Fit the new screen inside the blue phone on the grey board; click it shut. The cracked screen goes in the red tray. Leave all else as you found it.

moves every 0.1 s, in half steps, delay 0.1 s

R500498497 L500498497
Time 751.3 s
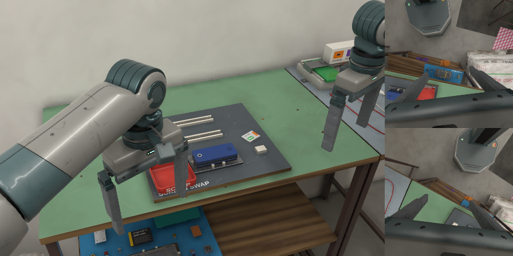C536 R588631416500600500422500438128e669577438 L480633365500600500422500438128e440578291

B503504500
B512513500
B523525500
B532534500
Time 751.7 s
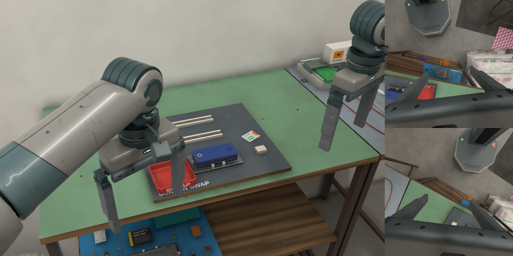C536 R585630417499600500422499438128e666577438 L477632365499600500422499438128e437578291

B534537501
R497498497 B531534501
B523525500
B511512500
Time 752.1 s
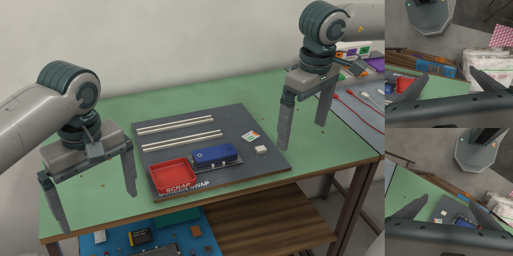C536 R561631418501600500422500438128e645577439 L454634367501600500422500437128e417578292

hold
hold
hold
hold
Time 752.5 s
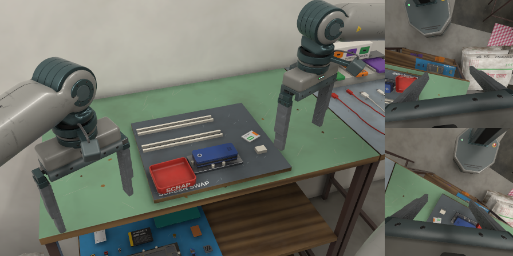C536 R562630418500600500422500438128e642577439 L454633366500600500422500438128e413578293

hold
hold
hold
hold
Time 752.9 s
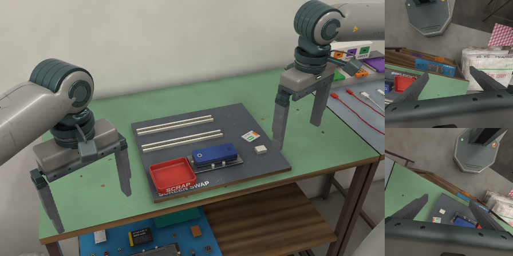C536 R560631418500600500422500438128e642577440 L453634367500600500422500438128e413578293

hold
hold
hold
R487502501500516500491 L511500509497494489494
R475504506500532500482 L524502521493486476488
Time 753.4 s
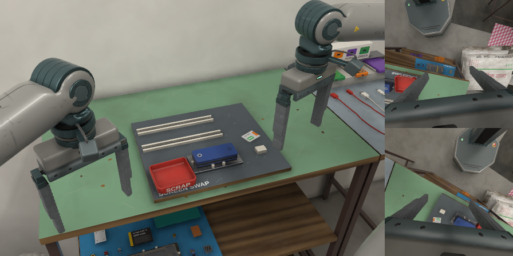C536 R561631418500600500422500438128e642577440 L453633367500600500422500438128e413578293

R456508510500552500500 L537506537489478463500
R443512514500566500491 L545508548485472453494
R435516517500576500500e438492514 L554508557483468446500
R429518517500582500490e433488512 L559508562483466441493
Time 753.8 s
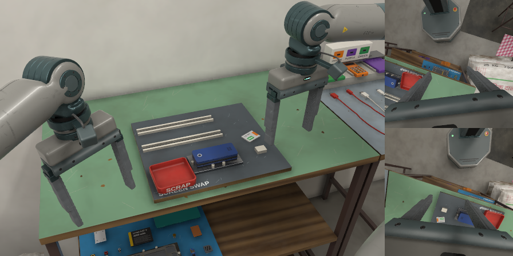C536 R555632420500600499409500459101e636576441 L458634372518598495430509429110e414582298

R425518518501584501500 L562506568482464439500
R425518518501586501491 L562504568483464438494
R424520520501586501500 L562504571482464439500
R426522520501586501491 L562504571482462439494
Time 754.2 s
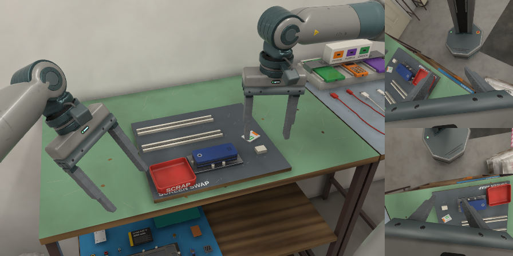C536 R542635423500600499400500507082e625574443 L468636383552585492451522415097e416591306

R425522518501586501500e426496505 L561504572482462439500e518578535
R425524518501586501491e428496504 L559504571483462438494e518584530
R426526520501586501500e428498501 L558504572483462438500e521586524
R428528518501584501500 L556504571483464438500e525598520
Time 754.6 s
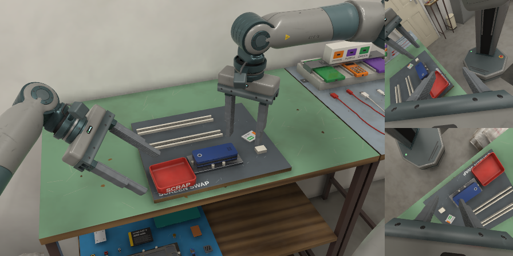C536 R530640427500600500416501554064e613574444 L479636396580560498480524405085e419604312

R435530517500580500500 L556504574482464439500e535620519
R443530514501574501500 L553506571482464439500e545642511
R458530511501562501500 L552510564482466442500e551644506
R472526506501548501500 L546512555483468446500e555638499
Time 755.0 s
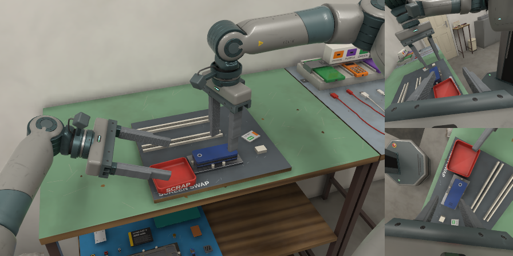C536 R518645430501600499450501587064e602574444 L488638409595529512507516402085e424623315

R484518501501528501500 L539512543487472456500e552620493
L532512530490478465500e548600492
L518508516494486477500e534566494
hold
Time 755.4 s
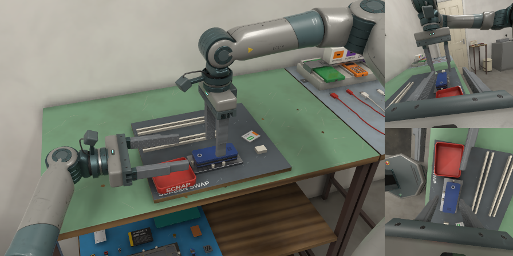C536 R514649431500600500470500595064e598575444 L495640417596504526526502404085e432644314

R501498499500500500500
L501498499
hold
hold
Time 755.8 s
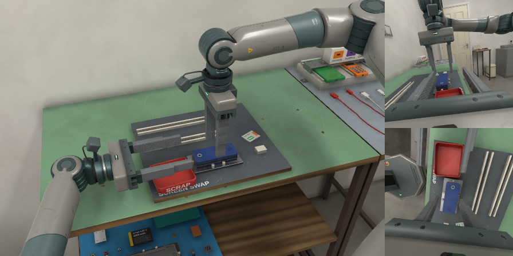C536 R514649431500600500470500595064e598575444 L496641418596500529529500404085e435648313

hold
hold
R501496496 L501496496
hold
L501496496
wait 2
R501514507500502500500
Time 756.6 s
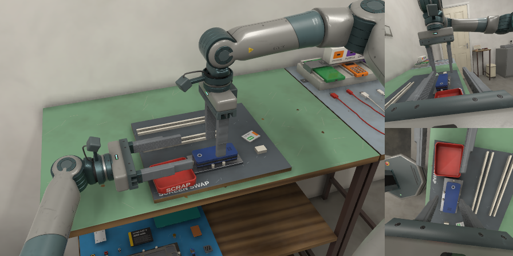C536 R514648431500600500470500595064e598575444 L496640418596500529529500404085e434648313

R500530514
R501540516 L501498499
R500538508
R501532501
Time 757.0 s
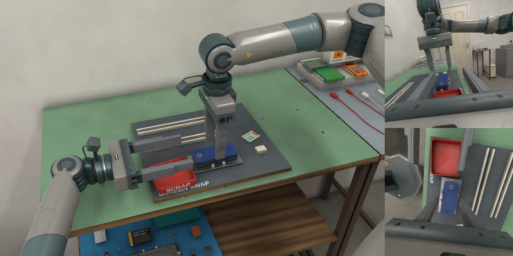C536 R514653433500600500471500596064e598578445 L496640418596500529529500404085e434648313

R501526499
R501516499
R500510497
R500504497
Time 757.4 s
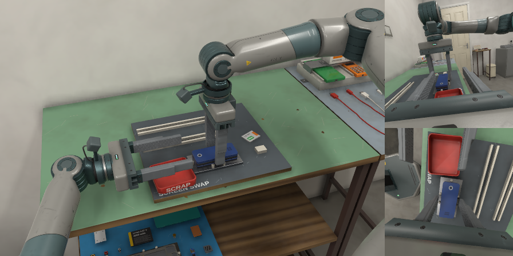C536 R514658434500600500471500596064e598581445 L496640418596500529529500404085e434648313

hold
hold
R501498499501500501460
R501498499500500500460
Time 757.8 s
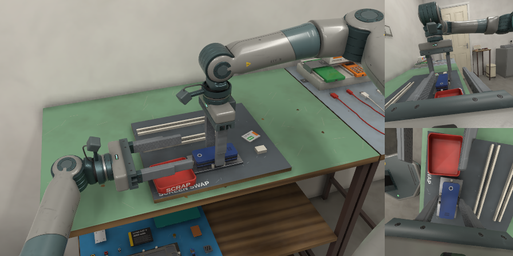C536 R514658433500600500471500596058e598581445 L496640418596500529529500404085e434648313

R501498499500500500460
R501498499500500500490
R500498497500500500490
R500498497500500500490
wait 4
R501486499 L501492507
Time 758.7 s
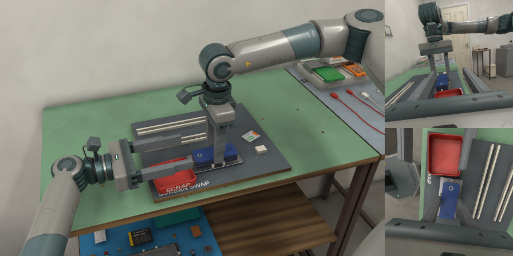C536 R514658433500600500471500596047e598581445 L496640418596500529529500404085e434648313

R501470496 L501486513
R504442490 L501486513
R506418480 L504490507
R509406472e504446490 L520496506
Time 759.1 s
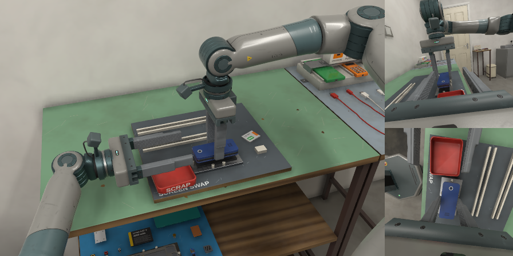C536 R515653433500600500471500596048e598579445 L496639420596500529529500404085e435647315

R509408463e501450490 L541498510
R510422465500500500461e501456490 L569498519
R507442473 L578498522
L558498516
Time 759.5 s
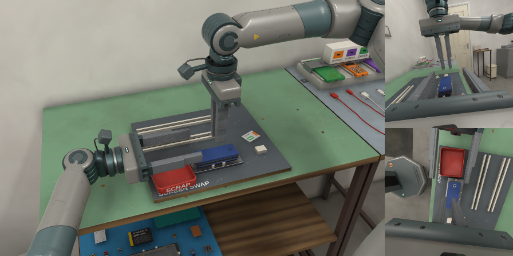C536 R516638427500600500471500596001e600571443 L504639422596500529529500404085e437647317

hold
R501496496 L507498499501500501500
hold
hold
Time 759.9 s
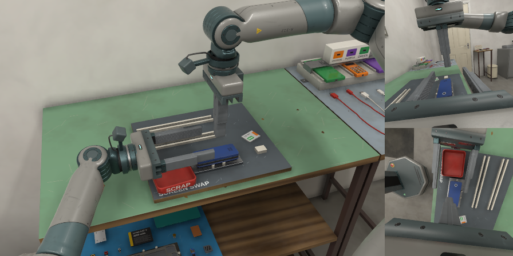C536 R516636427500600500471500596000e600568443 L509639424596500529529500404085e439648320

R497512511497500500523 L487498493500500500500
R494528525494500497540 L472498489
R491550534492500497540 L451500484
R491564528492500497537 L441500480
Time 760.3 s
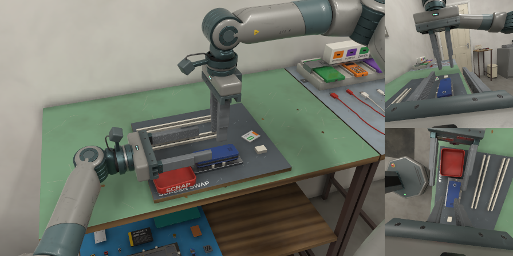C536 R516638429501600498471502596040e600570443 L506639423596500529529500404085e438648319

R496566518492498497500 L442498481
R499558507493498499500 L455498483
R501536501 L472496489
R500518500
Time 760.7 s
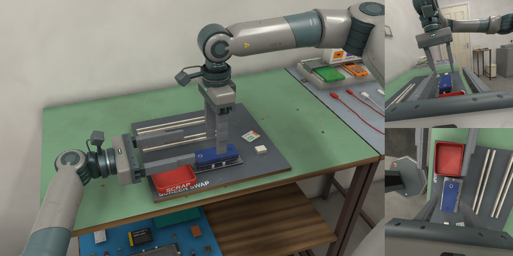C536 R515649432502600493470508595068e598577444 L497639420596500529529500404085e436647316

R500504500500500500500
hold
hold
R500502497
R501510496
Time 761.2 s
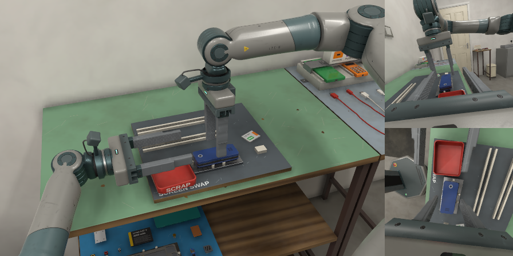C536 R515651433502600492470508595068e598579445 L496639420596500529529500404085e435647316

R501520496
R501526496499502499500
R501528496
R501524496
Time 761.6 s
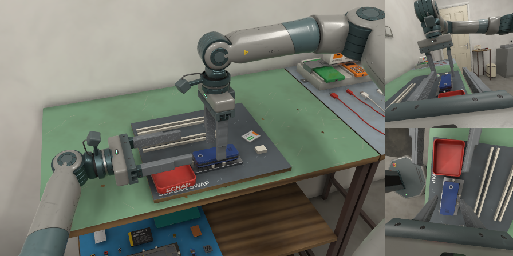C536 R515654432502600492471508595068e598580445 L496639420596500529529500404085e435647316

R501516496
R501510496
hold
hold
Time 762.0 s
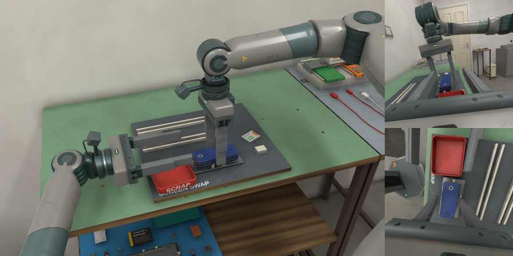C536 R515657432503600491471509595068e597582445 L496639420596500529529500404085e435647316

hold
R501498499501500501460
R501498499501500501460
R501498499500500500460
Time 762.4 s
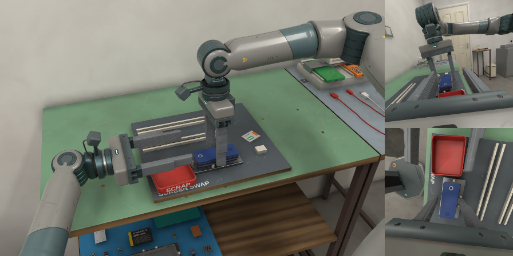C536 R515658432503600492471509595056e598583445 L496639420596500529529500404085e435647316

R500496497500500500490
R500498497500500500490
R500496497500500500490
hold
hold
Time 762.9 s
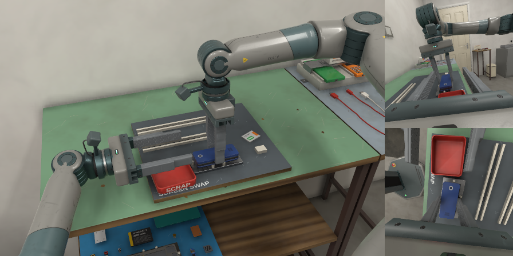C536 R515658432503600492471509595047e598583445 L496639420596500529529500404085e435647316

hold
hold
R501498499
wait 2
R501486499 L503500497
R500470497e494482497
R501442493504500501500e497464494
R504420484507500501500 L504498499
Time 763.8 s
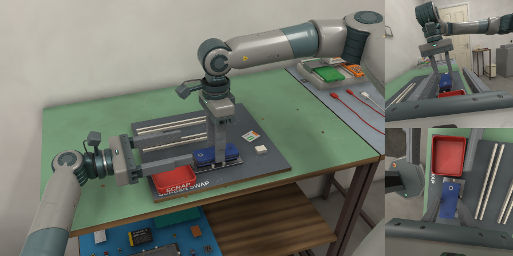C536 R515656432503600491471509595047e598582445 L496639420596500529529500404085e435647315

R506408475510500501500 L518498501
R507410470510500501500 L540498509
R507422470508500503500 L569498519
R507438476508500503500 L590498526e528506534
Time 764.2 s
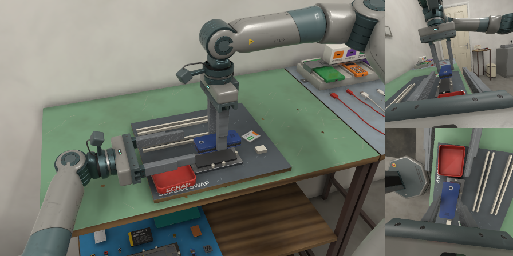C536 R515642429501600496471504596047e599573444 L499639421596500529529500404085e436648316

R506462483 L600498527
R503480492 L597498527
R501494496 L578498522
L554498514
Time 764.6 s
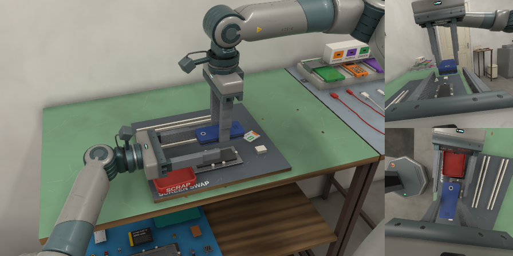C536 R516635426500600500471500596047e600568443 L514639425596500529529500404085e441649322

L528498506
hold
hold
hold
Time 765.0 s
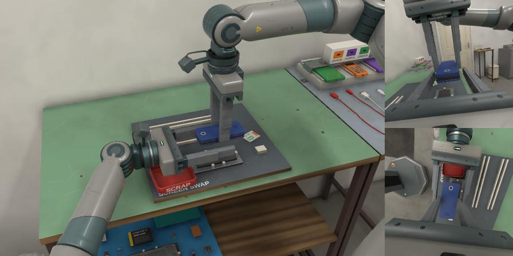C536 R516635426500600500471500596047e600568443 L521639428596500529529500404085e444650324

L500496497500500500481
L500494497500500500460
L500494497500500500460
L500496497500500500490
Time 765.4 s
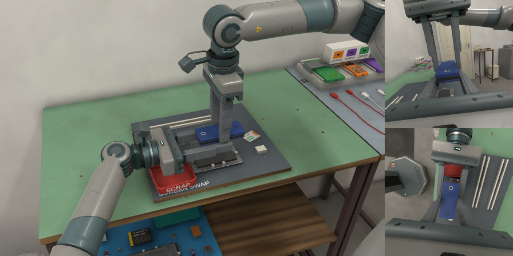C536 R516635426500600500471500596047e600568443 L521639428596500529529500404048e444650324

L500496497500500500490
L501496499500500500490
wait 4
R500490497
R500484497
R500476497 L500498497
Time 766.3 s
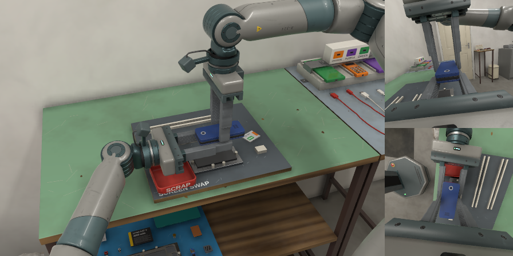C536 R516634426500600500471500596047e600568443 L521639428596500529529500404047e444650324

R499472496
R499466496
R499460496
R500452497
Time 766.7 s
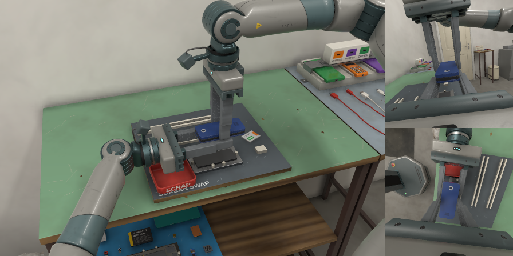C536 R516632426501600500471500596047e599567442 L521637428596500529529500404047e444649325

R503462497
R501474499
R500486497
hold
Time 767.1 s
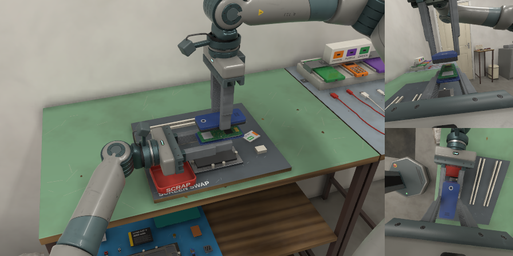C536 R516625426500600500471500596047e600564441 L521639428596500529529500404047e444650325

hold
R491500523e490500499
R481502552
R470508586
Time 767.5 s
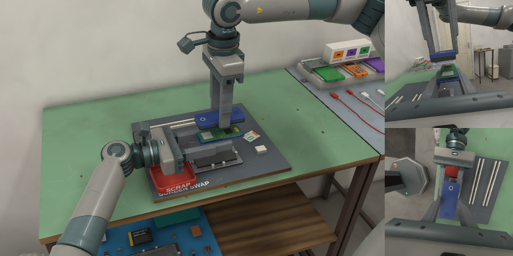C536 R516625428500600500471500596047e600563441 L521639428596500529529500404047e444650325

R463516607
R460524619
R459530620
R459538617
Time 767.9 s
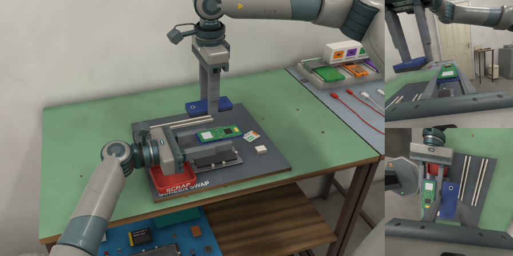C536 R509628446501600499471501596047e595567442 L521639428596500529529500404047e444650325

R461548614
R464560609
R466572602
R471586585
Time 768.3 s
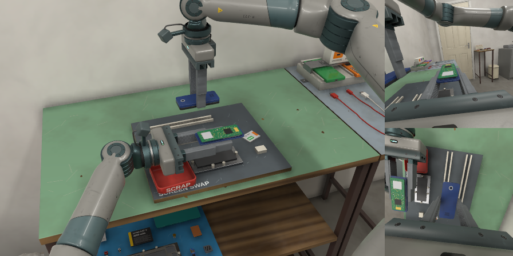C536 R503636465500600499471501596047e586573442 L521639428596500529529500404047e444650324

R477592568e443556494
R486590542e458550497
R491580523
R497564508
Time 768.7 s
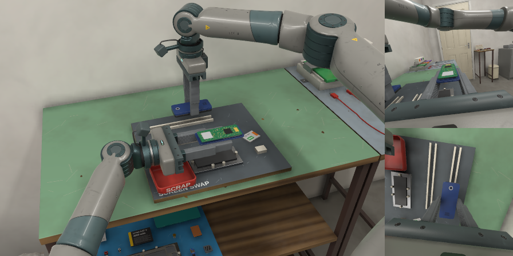C536 R499652476501600499471501596047e577582441 L521639428596500529529500404047e444650324

R499546501
R499530499
R500516497
R500506497
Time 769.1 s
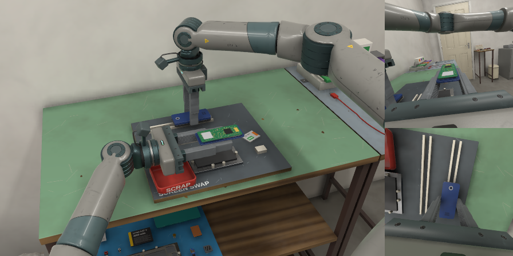C536 R499660477500600500471500596047e576587441 L521639428596500529529500404047e444650324

R501502496500500500517
hold
hold
hold
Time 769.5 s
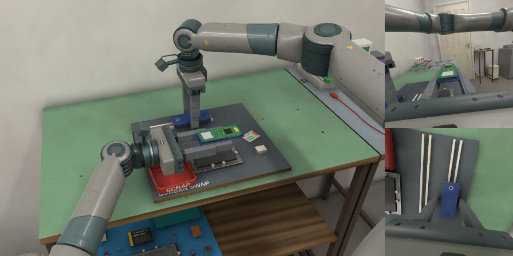C536 R499661477500600500471500596064e576587441 L521639428596500529529500404047e444650324

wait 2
R501482499
R500464497
R501440493
R504424484
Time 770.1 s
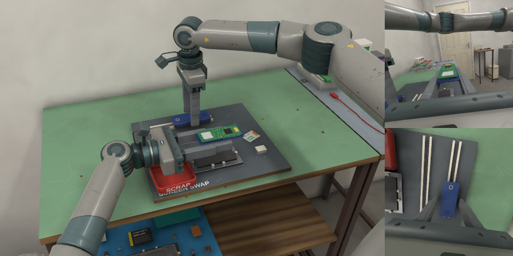C536 R499658477500600500471500596064e576586441 L521639428596500529529500404047e444650324

R513410465
R520402444500500500497
R529404421
R533414405
